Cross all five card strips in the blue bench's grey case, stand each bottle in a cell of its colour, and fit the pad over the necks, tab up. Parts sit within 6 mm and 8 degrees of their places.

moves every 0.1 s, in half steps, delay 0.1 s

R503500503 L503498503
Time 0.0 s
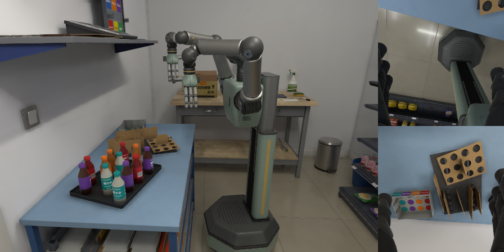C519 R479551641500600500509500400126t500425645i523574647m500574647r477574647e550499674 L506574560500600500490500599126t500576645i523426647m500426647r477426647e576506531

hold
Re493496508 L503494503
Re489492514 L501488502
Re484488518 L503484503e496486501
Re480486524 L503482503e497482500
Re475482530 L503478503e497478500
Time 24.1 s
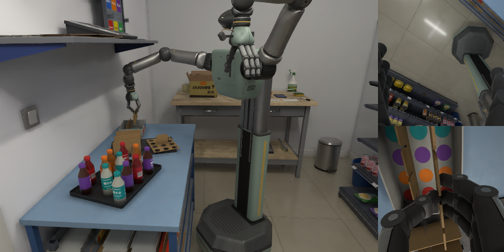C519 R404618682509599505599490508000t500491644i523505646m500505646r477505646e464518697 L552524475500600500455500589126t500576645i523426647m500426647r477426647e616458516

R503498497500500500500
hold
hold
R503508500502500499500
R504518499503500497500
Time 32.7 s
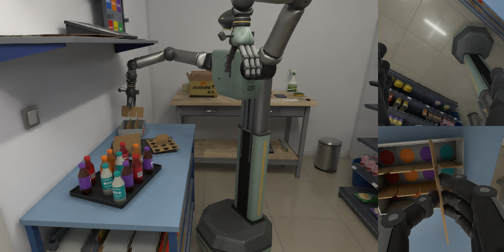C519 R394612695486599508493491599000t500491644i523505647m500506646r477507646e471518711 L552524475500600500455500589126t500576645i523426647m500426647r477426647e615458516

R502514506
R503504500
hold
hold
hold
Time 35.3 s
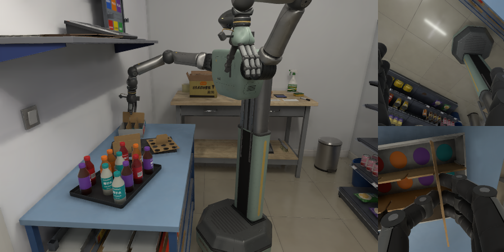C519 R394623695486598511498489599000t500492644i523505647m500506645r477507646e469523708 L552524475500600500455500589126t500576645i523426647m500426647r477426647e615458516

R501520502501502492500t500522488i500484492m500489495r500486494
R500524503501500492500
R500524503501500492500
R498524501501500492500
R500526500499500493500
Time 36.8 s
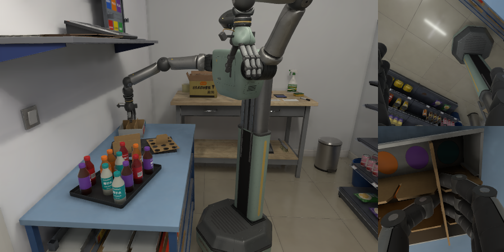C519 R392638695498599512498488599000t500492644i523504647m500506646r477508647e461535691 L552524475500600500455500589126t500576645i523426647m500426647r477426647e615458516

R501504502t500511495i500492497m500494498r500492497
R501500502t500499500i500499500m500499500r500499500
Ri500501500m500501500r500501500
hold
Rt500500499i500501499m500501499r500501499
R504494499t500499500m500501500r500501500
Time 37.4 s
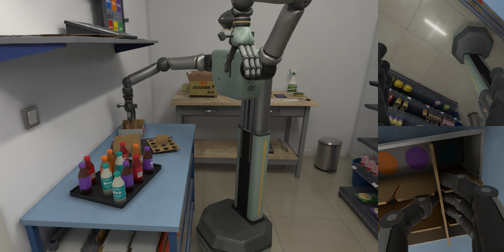C519 R392639695499599512498488599001t500490644i523506647m500508646r477510647e461535691 L552524475500600500455500589126t500576645i523426647m500426647r477426647e615458516

R504478499t500495500i500505500m500505500r500505500
R503460500t500490500i500512499m500509500r500509499
R502444493t500487501i500515500m500511501r500510500
R505442481t500491501i500511500
R506456457500494500500r500504500
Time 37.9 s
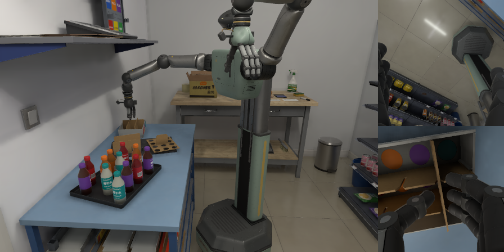C519 R392628693499599512498488599021t500479645i523519646m500518647r477519647e462528693 L552524475500600500455500589126t500576645i523426647m500426647r477426647e616458516

R507478430500490500500t500499500i500501500m500502500
R509492403500488500500
R508498383500486500500
R509498377500484500500
R512498375500484500500
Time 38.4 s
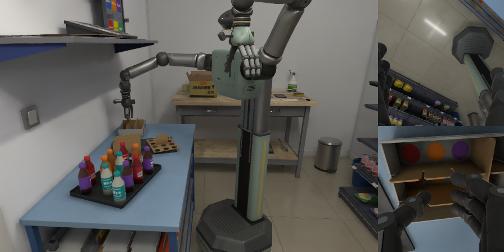C519 R394626666497599511485488598024t500478645i523521647m500520647r477520646e460525683 L552524475500600500455500589126t500576645i523426647m500426647r477426647e615458516

R510498376499486498500
R510498379497486500500
R510498376498486501500
R511498380500486500500
R511500383499484498500
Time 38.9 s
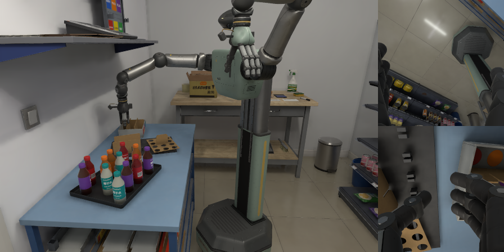C519 R396626631496599510472489595024t500478645i523520647m500520647r477520646e458526661 L552524475500600500455500589126t500576645i523426647m500426647r477426647e616458516

R508500398498486501500
R508504414498490501500
R508508434
R506508454
R505506471
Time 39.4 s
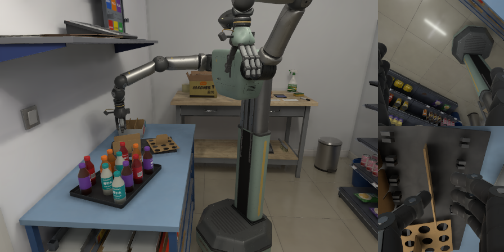C519 R397627609495599509465490593024t500478645i523520647m500520647r477520646e461531640 L552525475500600500455500589126t500576645i523426647m500426647r477426647e616458516

R503504487
hold
hold
hold
hold
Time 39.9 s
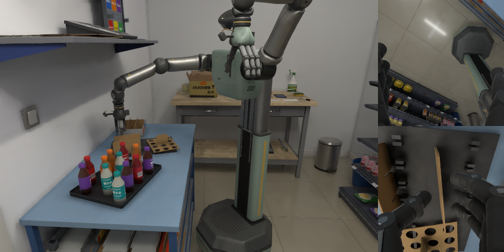C519 R397628607495599509465490593024t500478645i523520647m500520647r477520646e462532638 L552524475500600500455500589126t500576645i523426647m500426647r477426647e616458516

R504498505
R503500507
R503500507
hold
hold
R512508506t500502500i500497500m500497500r500498500
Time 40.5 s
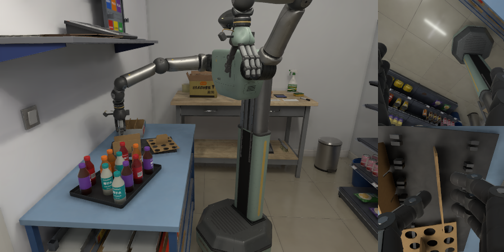C519 R397628607495599509465490593024t500478645i523520647m500520647r477520646e462532638 L552525475500600500455500589126t500576645i523426647m500426647r477426647e616458516

R518522506501498502500t500504500i500495500m500495500r500495500
R515530509i500495500m500495500
R511532507t500504500i500495500m500495500r500495500
R505526503t500504500i500495500m500495500r500495500
R503516503t500504500i500495500m500495500r500495500
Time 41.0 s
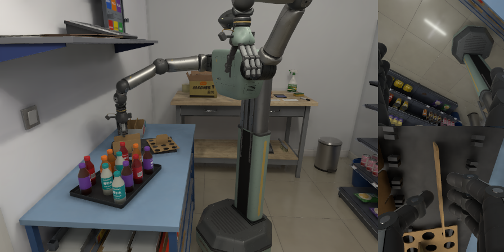C519 R400635608495599510464489593015t500482645i523515647m500515647r477515646e461535641 L552524475500600500455500589126t500576645i523426647m500426647r477426647e616458516

Rt500504500i500495500m500495500r500495500
Rt500504500i500495500m500495500r500495500
Rt500504500i500495500m500495500r500495500
Rt500504500i500495500m500495500r500495500
Rt500504500i500495500m500496500r500495500
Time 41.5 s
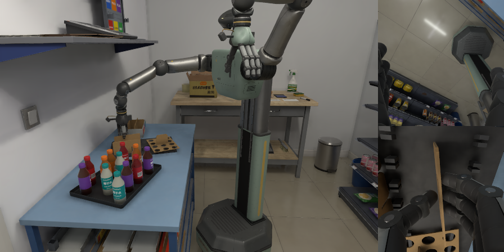C519 R400637608495599510464489593003t500487645i523508647m500508647r477508647e461536641 L552525475500600500455500589126t500576645i523426647m500426647r477426647e616458516

Rt500502500
R504496502t500508496i500496498m500495498r500496498
R504488502t500518490i500491495m500491495r500492495
R503472503t500525485i500488493m500487493r500488493
R502454509t500523486
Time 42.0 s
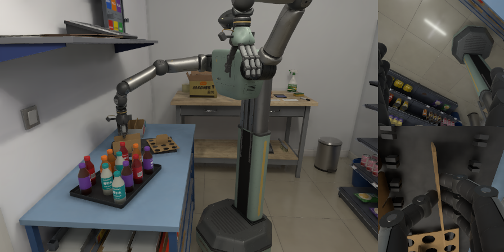C519 R400635608495599510464489593000t500490644i523505646m500505646r477505646e461534642 L552525475500600500455500589126t500576645i523426647m500426647r477426647e616458516

R501442527500502500500t500523487i500488494m500487493r500488494
R501438548498506501500
R497444579498510504500m500487494
R496454603498512504500
R495458615498512504500
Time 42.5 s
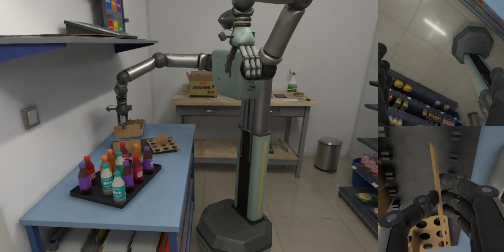C519 R399620621493599509469489595000t500491643i523505646m500505646r477505646e458522662 L552525475500600500455500589126t500576645i523426647m500426647r477426647e616458516

R495458617498512507500
R496464619498514507500
R496472619498514504500
R496484619499512506500
R495492617499512506500
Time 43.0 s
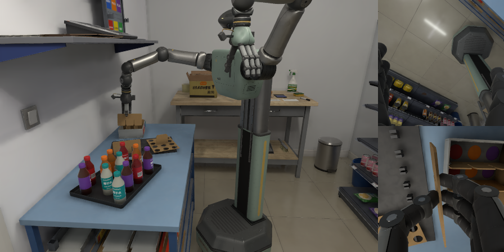C519 R397611653489599508482490598000t500491643i523505646m500505646r477505646e463517691 L552524475500600500455500589126t500576645i523426647m500426647r477426647e616458516

R496496606499512506500
R497496592499510506500
R499498572501510504500
R499502550500508503500
R500514531
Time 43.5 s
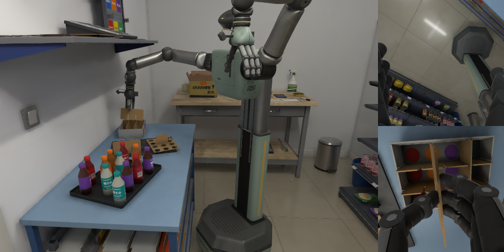C519 R396611678485598509493490599000t500491643i523505646m500505646r477505646e469518706 L552524476500600500455500589126t500576645i523426647m500426647r477426647e615458516

R501522517
R502514506501500502500
hold
hold
hold
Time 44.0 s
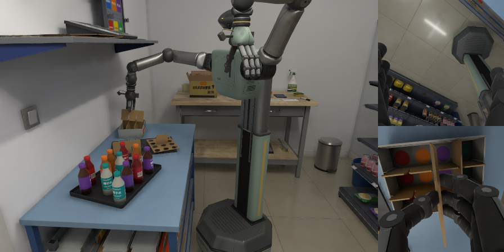C519 R395615682484598509494490599000t500491643i523505646m500505646r477505646e469520707 L552524475500600500455500589126t500576645i523426647m500426647r477426647e615458516

R503498500
hold
R502498496
hold
hold
